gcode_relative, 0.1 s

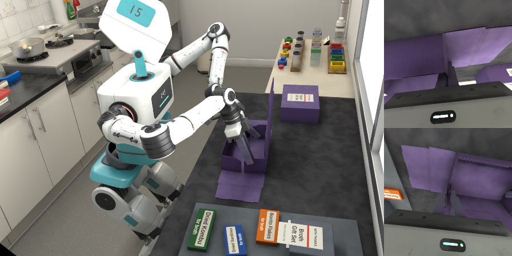R 511 -141 69, 33 1 -94, -3 100 0, 16. L 504 103 20, 68 2 -73, -4 100 -1, 3. Base. Camera 674 -1188 832, -29 81 -51, 95 29 -8

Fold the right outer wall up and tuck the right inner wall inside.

T1 G91 G1 X-5.3 Y-18.8 Z7.6 A0.0 B1.9 C-0.2 S15.8
T2 G91 G1 X0.0 Y0.0 Z0.0 A0.0 B0.0 C0.0 S3.6
